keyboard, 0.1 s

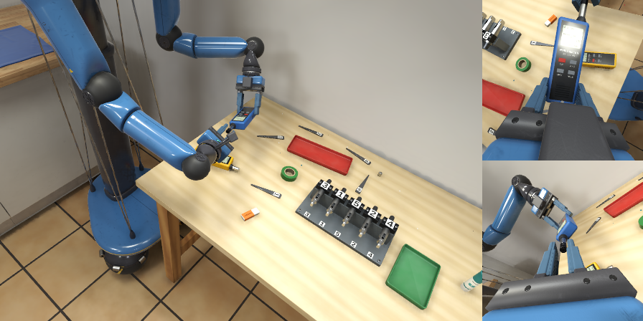R 31 662 768, 36 21 91, 78 48 -41, 21. L 105 688 923, 0 77 -64, -92 25 30, 55. Base. Camera 855, 8 71 69, 99 -11 0

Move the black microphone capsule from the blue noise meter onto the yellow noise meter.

R> i4 e2 j11 L> x10
